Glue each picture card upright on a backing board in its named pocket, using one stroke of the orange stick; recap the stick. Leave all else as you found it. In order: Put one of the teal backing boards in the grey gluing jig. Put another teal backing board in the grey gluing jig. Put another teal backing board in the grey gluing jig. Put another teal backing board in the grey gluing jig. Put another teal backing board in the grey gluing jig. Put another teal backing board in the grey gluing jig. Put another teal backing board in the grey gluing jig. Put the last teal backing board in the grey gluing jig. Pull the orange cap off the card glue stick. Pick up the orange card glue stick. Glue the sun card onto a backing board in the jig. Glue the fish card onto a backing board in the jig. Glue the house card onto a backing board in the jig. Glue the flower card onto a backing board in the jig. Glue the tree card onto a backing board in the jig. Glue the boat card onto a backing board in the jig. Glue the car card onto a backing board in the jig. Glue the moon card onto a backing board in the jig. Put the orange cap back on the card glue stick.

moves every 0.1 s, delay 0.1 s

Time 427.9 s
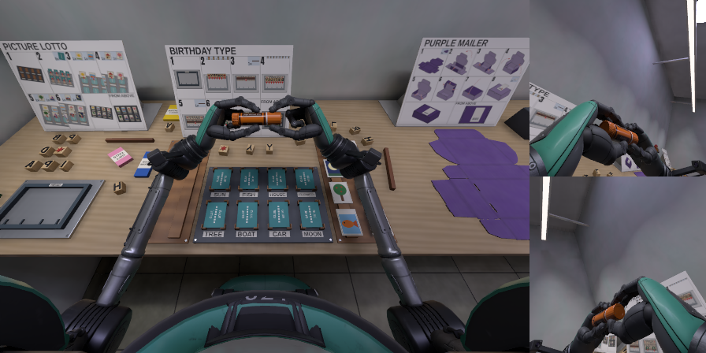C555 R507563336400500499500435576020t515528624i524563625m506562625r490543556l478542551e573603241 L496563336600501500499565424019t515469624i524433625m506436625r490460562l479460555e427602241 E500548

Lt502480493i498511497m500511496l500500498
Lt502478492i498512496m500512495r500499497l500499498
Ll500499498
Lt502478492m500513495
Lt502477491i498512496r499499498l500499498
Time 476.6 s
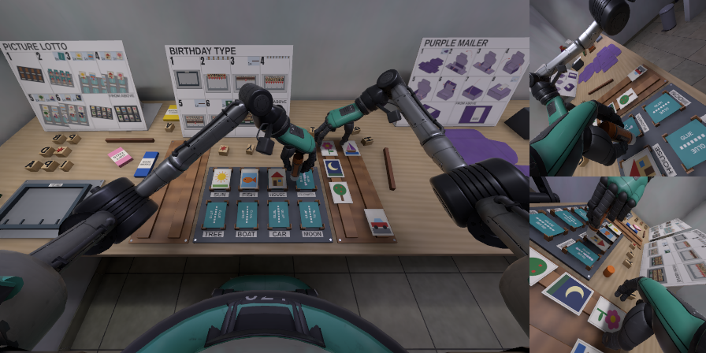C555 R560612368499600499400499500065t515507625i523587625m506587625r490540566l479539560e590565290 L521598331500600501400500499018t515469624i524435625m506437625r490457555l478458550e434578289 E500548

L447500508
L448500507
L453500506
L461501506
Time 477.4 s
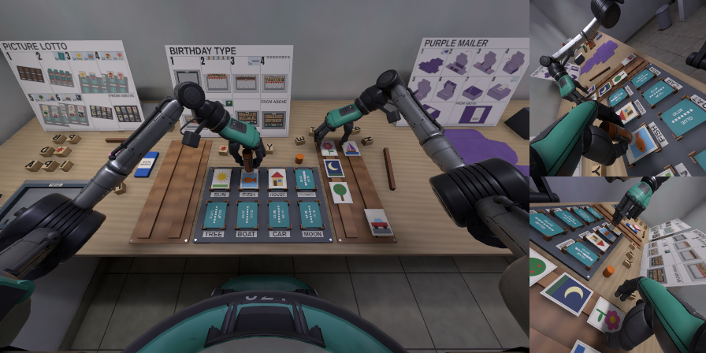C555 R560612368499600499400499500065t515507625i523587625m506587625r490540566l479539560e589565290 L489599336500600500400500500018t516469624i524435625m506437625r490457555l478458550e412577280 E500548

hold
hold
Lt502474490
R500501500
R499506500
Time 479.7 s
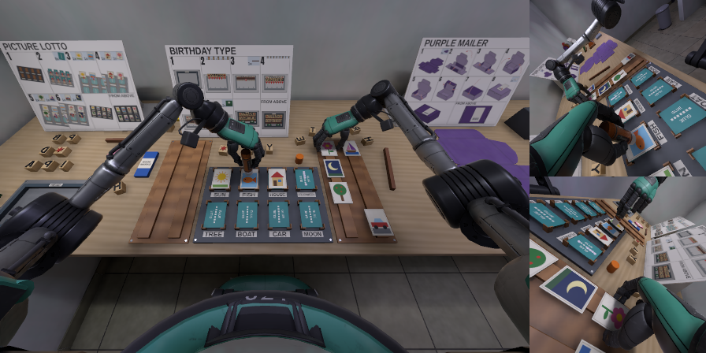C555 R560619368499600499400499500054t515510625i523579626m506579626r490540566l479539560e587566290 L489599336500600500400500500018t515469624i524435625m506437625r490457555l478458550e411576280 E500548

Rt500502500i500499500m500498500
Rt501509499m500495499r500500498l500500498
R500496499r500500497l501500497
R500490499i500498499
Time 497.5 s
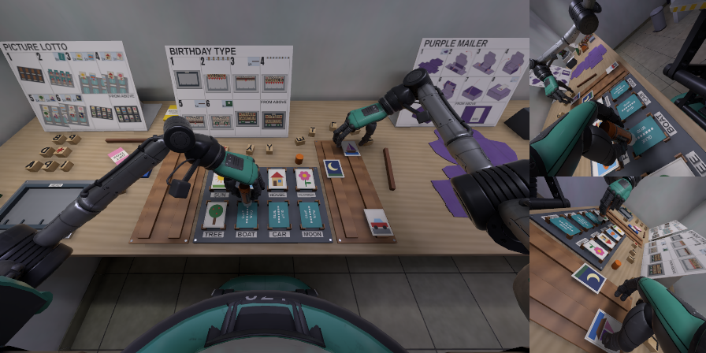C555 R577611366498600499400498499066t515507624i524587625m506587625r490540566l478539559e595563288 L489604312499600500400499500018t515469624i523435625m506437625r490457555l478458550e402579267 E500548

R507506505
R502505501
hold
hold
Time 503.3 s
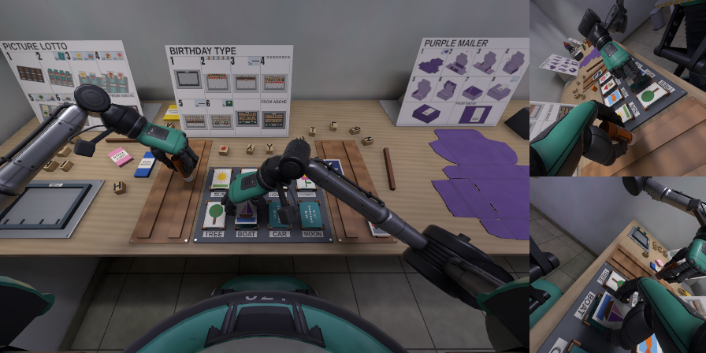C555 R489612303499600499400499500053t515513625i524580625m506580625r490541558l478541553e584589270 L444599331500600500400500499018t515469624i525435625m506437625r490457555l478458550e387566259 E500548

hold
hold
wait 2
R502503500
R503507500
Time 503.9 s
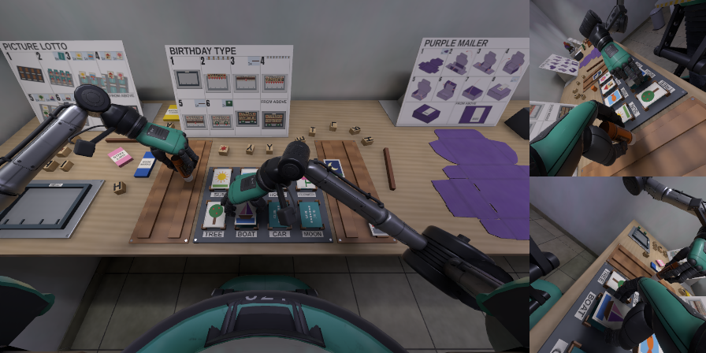C555 R489613303499600499400499500053t515513625i524580625m506580625r490541558l478541553e584590269 L444599331500600500400500499018t515469624i525435625m506437625r490457555l478458550e387566259 E500548

R503509500500501500500
R501508500
R500506500
R500504500
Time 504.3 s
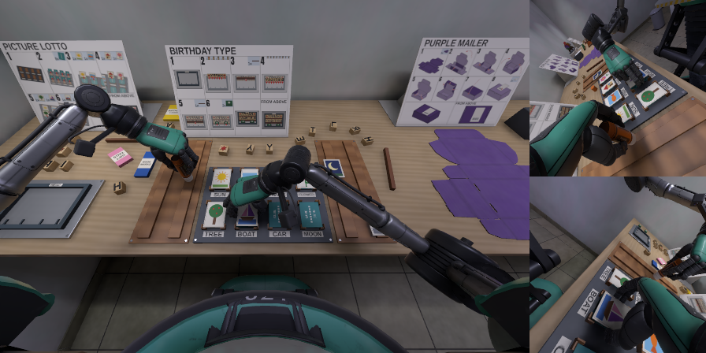C555 R490616303499600499400499501053t515513625i524580625m506580625r490541558l478541553e585590268 L444599331500600500400500499018t515469624i525435625m506437625r490457555l478458550e387566259 E500548

hold
hold
Lt505474490
hold
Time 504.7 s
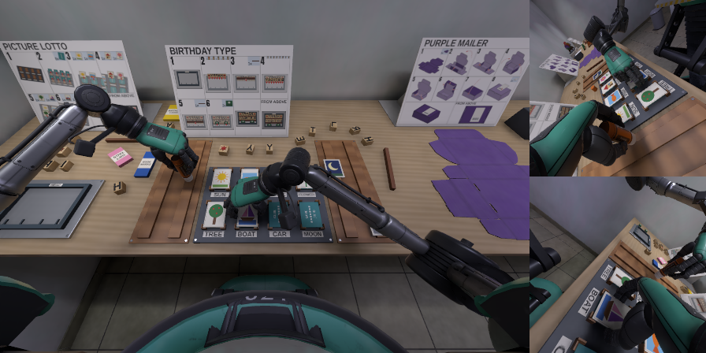C555 R490617303499600499400499501053t515513625i524580625m506580625r490541558l478541553e585590267 L444599331500600500400500499018t515469624i525435625m506437625r490457555l478458550e387566259 E500548

hold
R500501500t500503500i500498500m500498500
R500502500t500501500i500500501m500499500
Rt500499500i500501500m500501500
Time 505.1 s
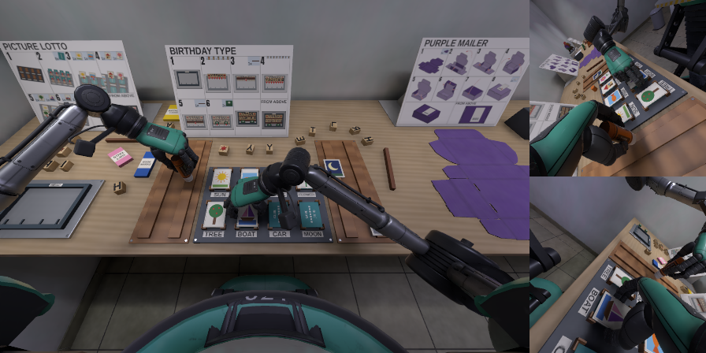C555 R490617303498600499400498501053t515513625i524580625m506581625r490541558l478541553e585590267 L444599331500600500400500499018t516469624i525435625m506438625r490457555l478458550e387566259 E500548

Rt500498500i500502500m500502500
R500496499t500497500i500502499m500502500
R501492499t500497500i500503500m500503500
R506489500500500498500t500495500i500504500m500504500r500500502l500499502
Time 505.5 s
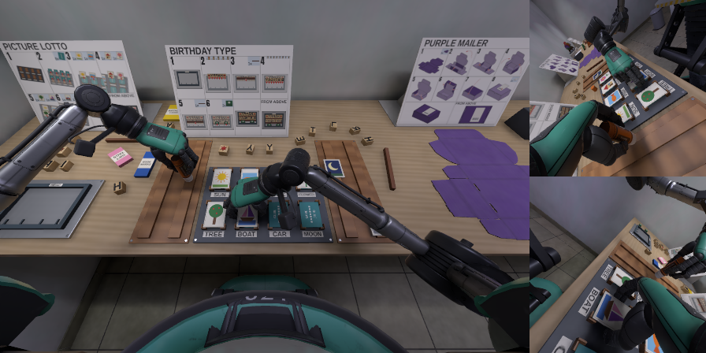C555 R490617303499600499400499501057t515511625i524583625m506583625r490541558l478541553e585590267 L444599331500600500400500499018t516469624i525435625m506438625r490457555l478458550e387566259 E500548

R511491500500500497500t500497500r501498503l500499504 Lt503474490i496516494m500510496
R516495500500499496500r501497504
R518499500500499496500r500498503l500500503
R515502500500500496500r500500502
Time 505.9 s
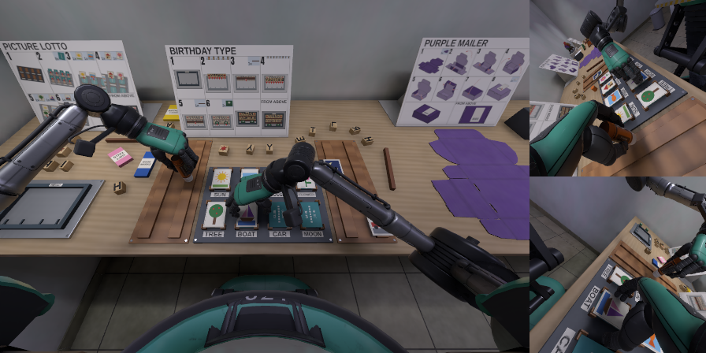C555 R494614303502600499400502500064t515507625i524586625m506586625r490540561l478540556e587589268 L444599331500600500400500499018t516469624i523435625m506438625r490457555l478458550e387566259 E500548

R511504500r500500502l500500502
R505505500r500500502
R502504500r500500502 Lt501474490
R501503500500500499500r500501502l501499501
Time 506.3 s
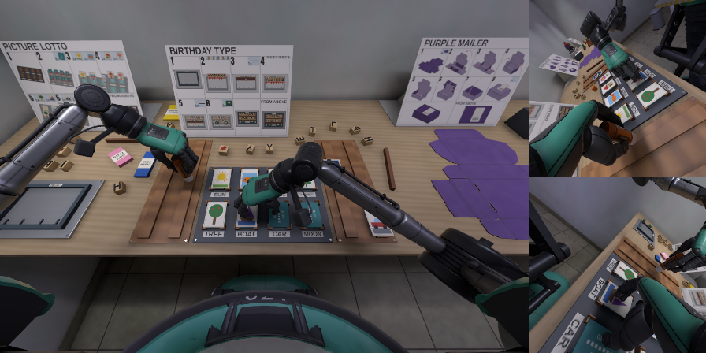C555 R498615303505600499400505500065t515507625i524586625m506587625r490539564l478540558e590588267 L444599331500600500400500499018t517470624i523435625m506438625r490457555l478458550e387566259 E500548

Rl501499501
hold
hold
R502496500i500501500
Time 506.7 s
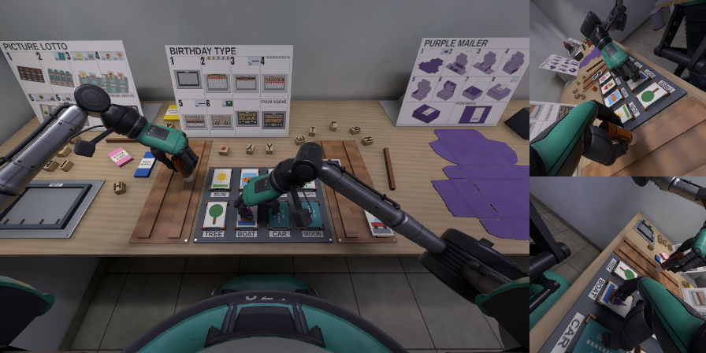C555 R498615303505600499400505500065t515507625i524586625m506587625r490540566l479539559e590588267 L444599331500600500400500499018t516469624i523435625m506437625r490457555l478458550e387566259 E500548

R505490500m500501501 L502499500
R515486499500500500500 L511499497
R527487498 L523500494
R542491497500500501500m500499500 L539500489
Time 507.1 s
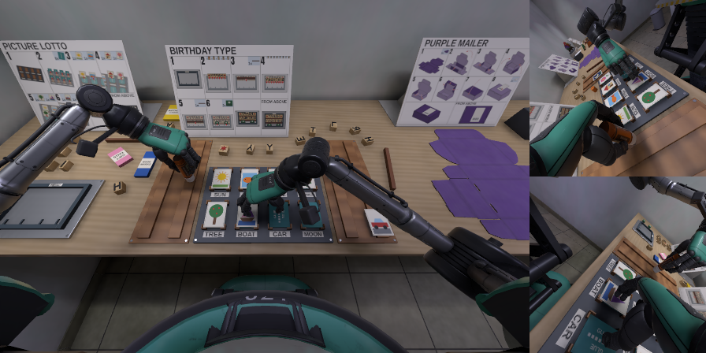C555 R502611303505600499400505500066t515507625i524587625m506588626r490540566l479539559e592586267 L447599330500600500400500499018t516469624i523435625m506437625r490457555l478458550e388566259 E500548

R552496496 L550500486
R557500496500500501500i500499500 L556500484
R558500496 L556500485
R557500496499500501500 L556499485t501474490
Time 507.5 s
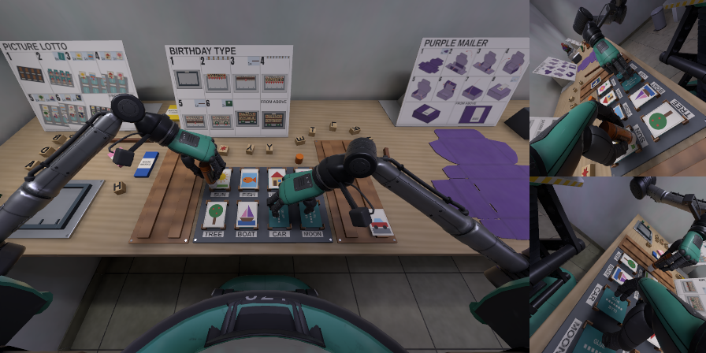C555 R522610302504600500400504500065t515507625i524587625m506587626r490540566l479539559e608579258 L466600325500600500400500500018t516469624i523435625m506437625r490457555l478458550e392571263 E500548

R557500496499500501500 L555500485
R557501496 L556500485
R557500496500500501500 L555500484
R552500496500499501500 L550499486
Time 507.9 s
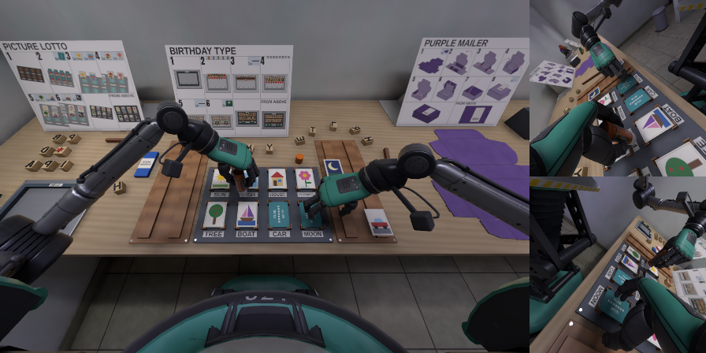C555 R545610300502600499400502501065t515507625i524586625m506587626r490540566l479539559e624561244 L488600319500600500400500500018t515469624i523435625m506437625r490457555l478458550e402577270 E500548

R545500496500499501500 L545500487
R543500497499499501500e503414505 L539501489
R548500497e496427502 L534505491
R552500498500501501500 L526507493
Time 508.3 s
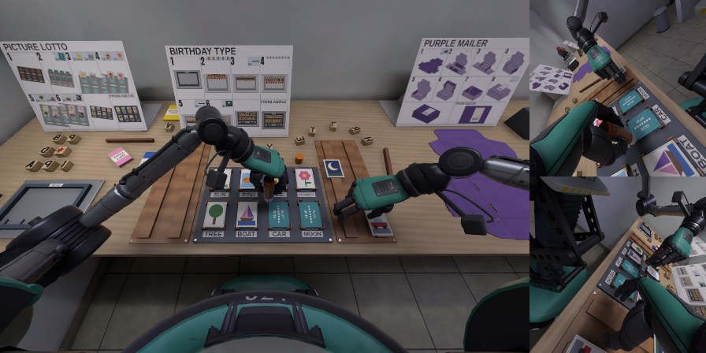C555 R564610299500600499400500499065t515507625i524586625m506587626r490540566l479539559e630528241 L506601314500600500400500500018t515469624i523435625m506437625r490457555l478458550e413582276 E500548

R545502497 L515509495
R532503497500500501500 L506506498
R517506497
R507506499 Lt501474491i499516495
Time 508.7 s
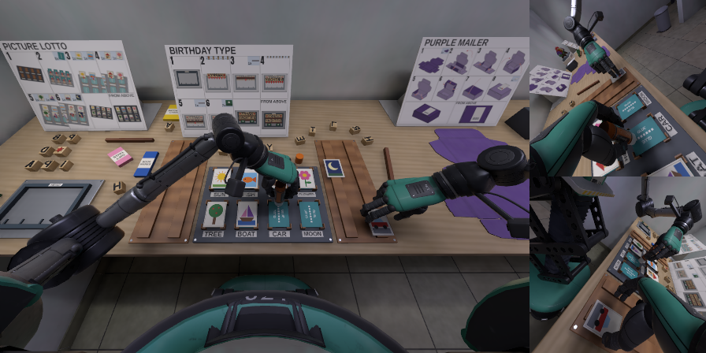C555 R580611298498600500400498500065t515507625i524586625m506587626r490540566l479539559e628514238 L511603312500600500400500500018t515469624i523435625m506437625r490457555l478458550e418583277 E500548

hold
hold
hold
hold
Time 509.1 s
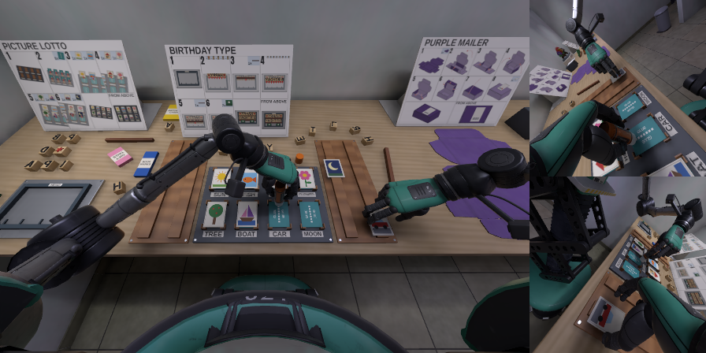C555 R581612297499600499400499500065t515507625i524586625m506587626r490540566l479539559e628515238 L511603312500600500400500500018t513470624i524436625m506437625r490457555l478458550e418583277 E500548

hold
R499506500 L500504500
R498513500 L501507500500500501500
R499515500 L501509500t504474490m500511495
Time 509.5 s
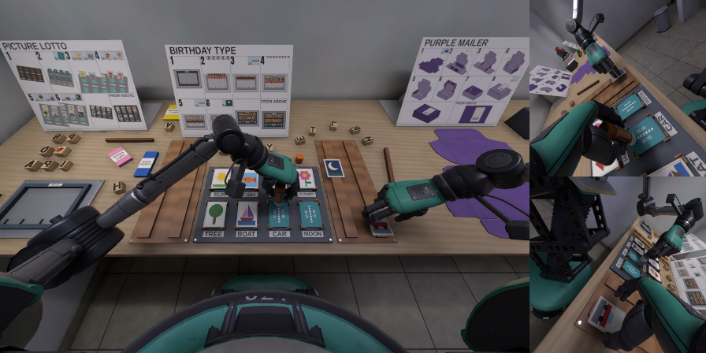C555 R580613297499600499400499500065t515507625i524586625m506587626r490540566l479539559e629516238 L512604312500600500400500500018t513470624i524436625m506437625r490457555l478458550e418584277 E500548

R500512501 L501507500
R500508501 L500505499
R499506500 L499503499
R500503500500500500500 L499503500
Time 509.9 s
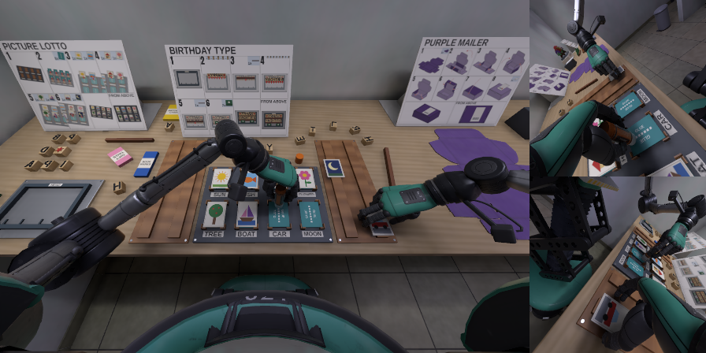C555 R580618298499600499400499500065t515507625i524586625m506587626r490540566l479539559e629521239 L512607312500600501400500500018t513469624i524436625m507437625r490457555l478458550e418584276 E500548

hold
Lt505474490m499512495
hold
hold
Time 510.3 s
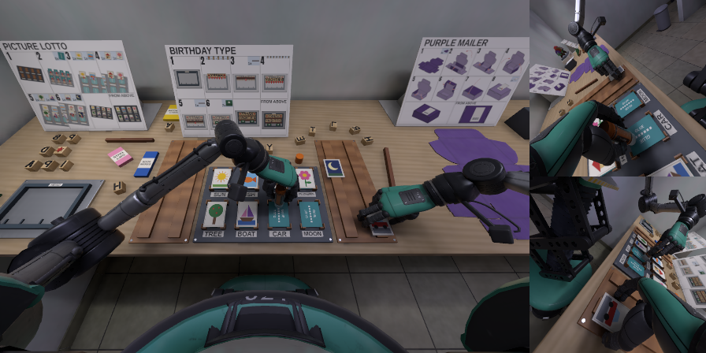C555 R580619298499600499400499500065t515507625i524586625m506587626r490540566l479539559e630522239 L512607313500600501400500500018t514469624i524435625m507437625r490457555l478458550e418584276 E500548

Rt500504500i500495500m500495500 L499502497
L499502493
Rt500504500i500495500m500495500 L500502488
Rt500504500i500495500m500495500 L500502485500500500500
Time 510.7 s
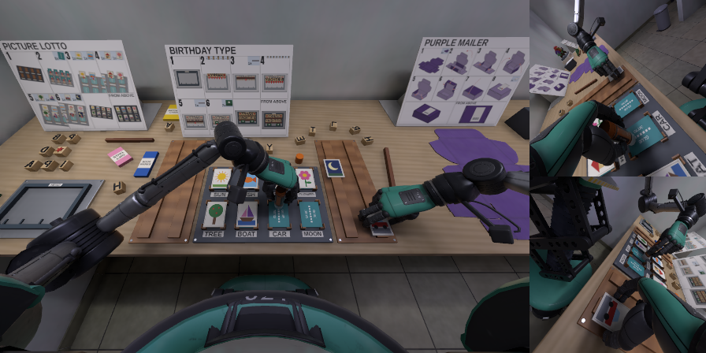C555 R580619298499600499400499500058t515510625i524582625m506583626r490540566l479539559e630522239 L512607311500600501400500500018t514469624i524435625m507437625r490457555l478458550e418584276 E500548

Rt500504500i500495500m500494500 L499502482t506474490
Rt500499500i500495500m500494500 L499502482
Rt500502500i500499500m500499499 L500502482
Rt500508500i499499500m500498499r500501498l500500498 L500502482
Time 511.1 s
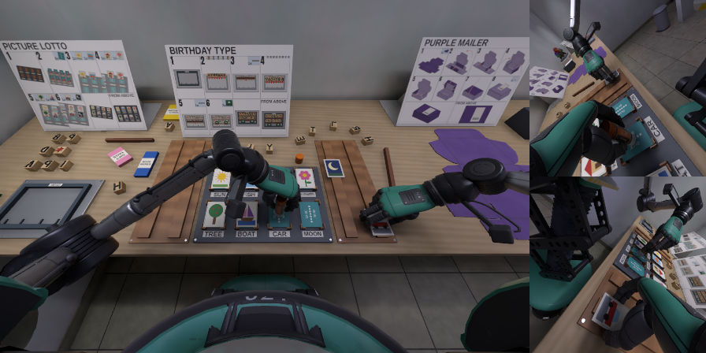C555 R580619298499600499400499500054t515509625i524578625m506578626r490540566l479539559e630522239 L512607305500600501400500499018t515469624i524435625m507437625r490457555l478458550e416585273 E500548

Rm500499499r500500497 L499502483
Rt500508499i500498499l501500497 L499502485
Ri500497499m500497499r500500497
Rm500496499r500500497l501501498
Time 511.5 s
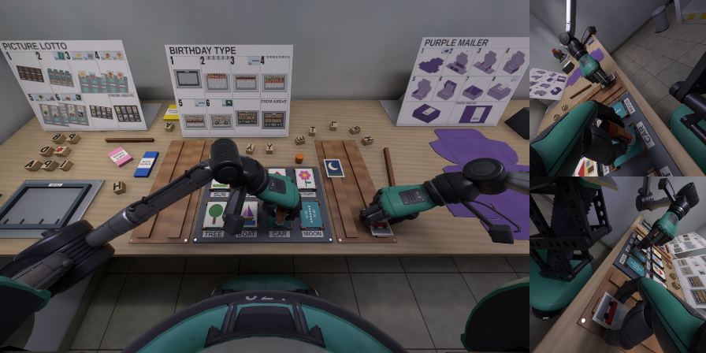C555 R580619298499600499400499500053t515512625i524580625m506580625r491540563l479539557e630522239 L512607299500600501400500499018t515469624i524435625m507437625r490457555l478458550e415586271 E500548

Ri500496500l500500498
Rr500501497l500500498 L500502499
hold
R500496500 L499499499
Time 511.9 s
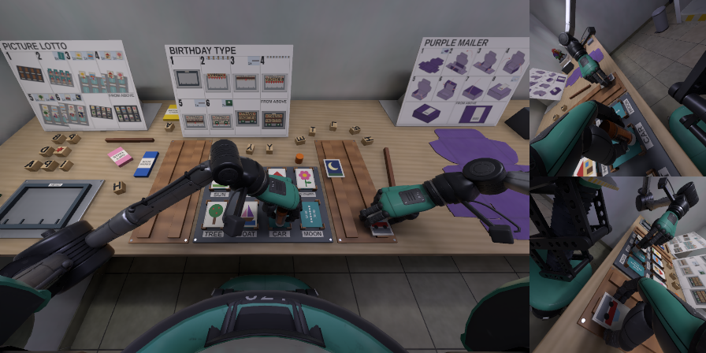C555 R580619298499600499400499500053t515512624i524579625m506579625r491540560l479539554e630522239 L512607299500600501400500499018t515469624i524435625m507437625r490457555l478458550e415586271 E500548

R500490500t501507500r499501499l500501499 L499493499
R495483500 L497484501
R485477501 L493475505i497516494
R471480502e499495503 L483476512
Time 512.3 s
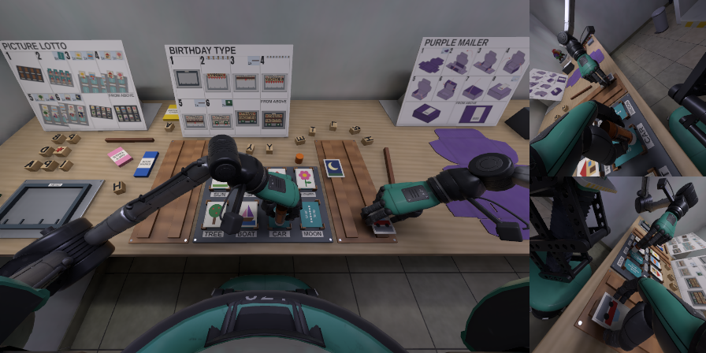C555 R579614298499600499400499500053t515512624i524579625m506579625r490541559l479540553e629519239 L511603299500600501400500500018t516469624i524435625m506437625r490457555l478458550e415586272 E500548

R456489503e502517507 L470486521
R446498503499499501500 L461495528
R445500503500500501500 L459500529
R448500504 L460500529
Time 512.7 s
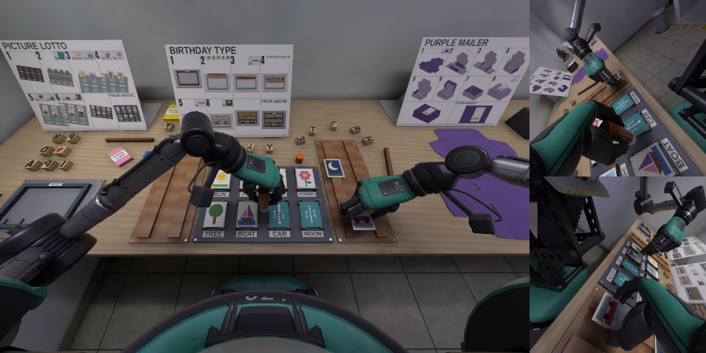C555 R561610299498600498400498499053t515512624i524579625m506579625r490541559l479540553e630526240 L499597307500600501400500499018t516469624i524435625m506437625r490457555l478458550e409581272 E500548

R447499505 L460500529
R443499506 L458500530
R441499506 L457500531
R441499505 L458501530
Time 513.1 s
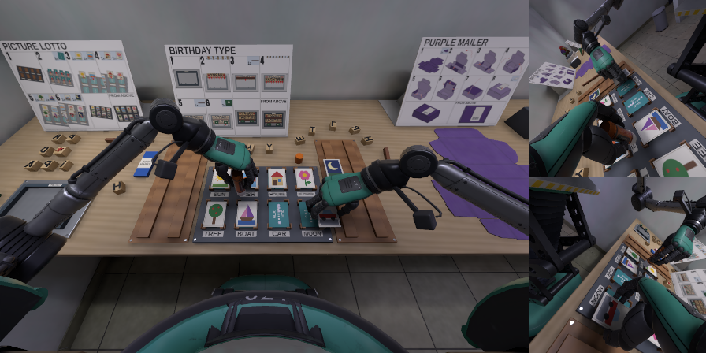C555 R540610301498600499400498500053t515512624i524579625m506579625r490541559l479540553e624561243 L483598319500600501400500499018t516469624i524435625m506437625r490457555l478458550e400576269 E500548

R442499504 L464500527
R447500503 L471501521
R457502503 L479503515
R469504502 L487505509
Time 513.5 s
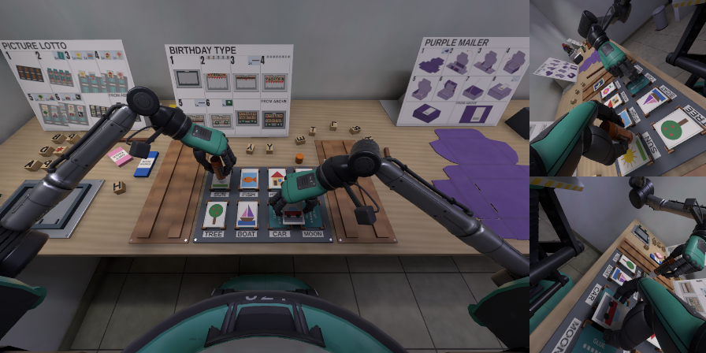C555 R518610302499600499400499499053t515512624i524579625m506579625r490541559l479540553e609578256 L469598329500600501400500500018t516469624i524435625m506437625r490457555l478458550e397573268 E500548

R483506501 L494503504
R494506500
hold
R500501499
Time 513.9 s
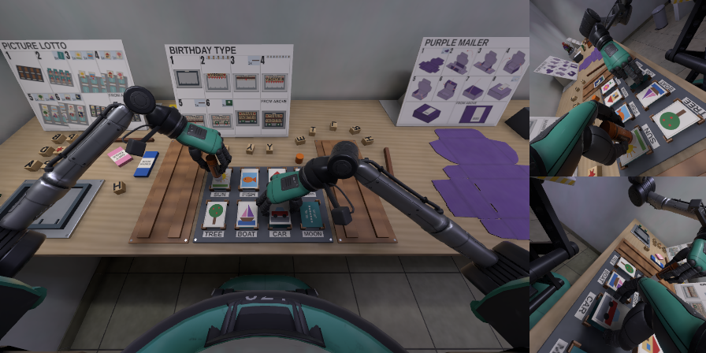C555 R511612303499600499400499500053t515512624i524579625m506579625r490541559l479540553e603583260 L467599331500600501400500499018t516469624i524435625m506437625r490457555l478458550e396572268 E500548

hold
Lt502474490m499510496
hold
hold
R501504500
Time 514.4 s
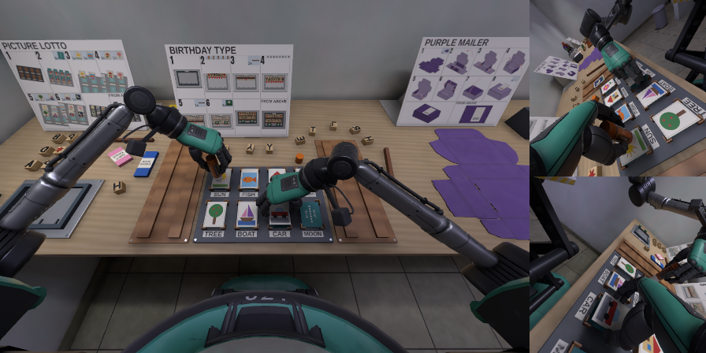C555 R511613303498600499400498500053t515512624i524579625m506579625r490541559l479540553e603583260 L467599331500600501400500499018t516469624i524435625m506437625r490457555l478458550e396572268 E500548

R501507500
R501509500
R500507500
R500506500
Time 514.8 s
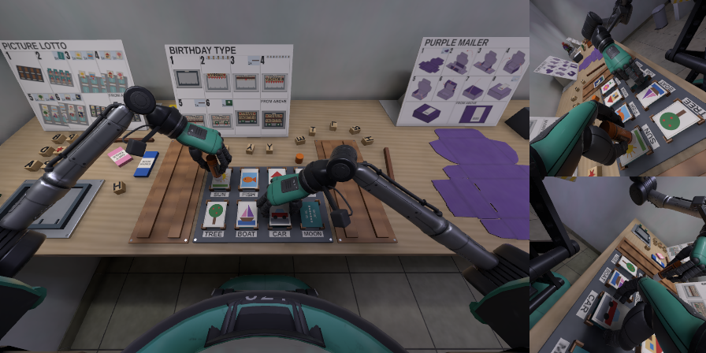C555 R512615303498600499400498500053t515512624i524579625m506579625r490541559l479540553e603583259 L467599331500600501400500499018t515469624i524435625m506437625r490457555l478458550e396572268 E500548

R500504500
hold
hold
hold
